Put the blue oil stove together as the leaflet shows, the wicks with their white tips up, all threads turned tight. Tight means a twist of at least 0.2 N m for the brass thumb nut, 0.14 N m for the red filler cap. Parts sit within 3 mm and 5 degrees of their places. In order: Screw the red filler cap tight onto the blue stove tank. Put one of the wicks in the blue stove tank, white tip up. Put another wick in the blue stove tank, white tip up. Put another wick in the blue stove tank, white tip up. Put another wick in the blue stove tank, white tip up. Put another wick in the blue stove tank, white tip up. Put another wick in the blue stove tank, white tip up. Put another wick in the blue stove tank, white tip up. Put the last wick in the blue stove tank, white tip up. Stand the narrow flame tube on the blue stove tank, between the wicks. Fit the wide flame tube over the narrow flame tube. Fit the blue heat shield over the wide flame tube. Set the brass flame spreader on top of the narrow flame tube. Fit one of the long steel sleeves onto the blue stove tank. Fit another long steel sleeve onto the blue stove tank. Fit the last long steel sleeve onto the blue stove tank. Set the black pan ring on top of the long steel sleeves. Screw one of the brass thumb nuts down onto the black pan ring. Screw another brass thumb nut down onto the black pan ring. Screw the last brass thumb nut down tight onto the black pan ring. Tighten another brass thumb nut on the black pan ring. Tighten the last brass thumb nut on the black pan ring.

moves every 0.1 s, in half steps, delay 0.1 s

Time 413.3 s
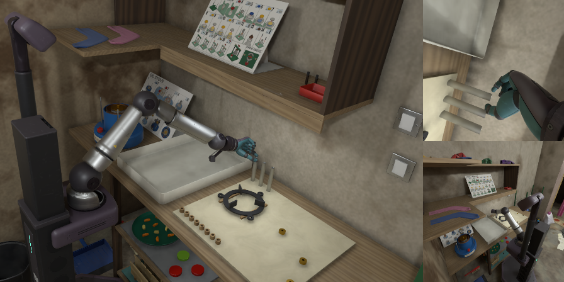C527 R570716629587547486516500599017t515524624i516569625m507543573r490540565l479539559e449644588

R499510499t500498501i500503501m500500501r500500501l500500501
R499510499
R499508499
R500506497t500498500
hold
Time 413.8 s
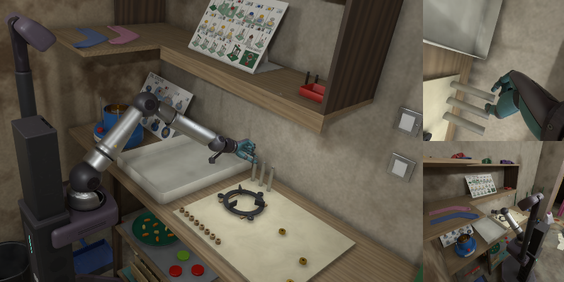C527 R570718629587547486516500599019t515523625i516571626m506543574r490540566l479539560e449645590

hold
hold
Rt500506500i500494500
hold
Rt500506500i500493500
Rt500505500i500493500
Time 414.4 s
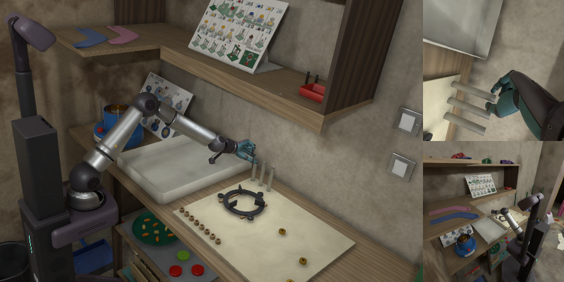C527 R570719629587547486516500599012t515527625i516566626m506543574r490540566l479539560e449645590

Rt500505500i500493500
Rt500504500i501493500
Rt500504499i501494498
Rt501510497i502489496m500500498r500500498l500500498
Rt501517494i502484493m500500497r500500497l501500497
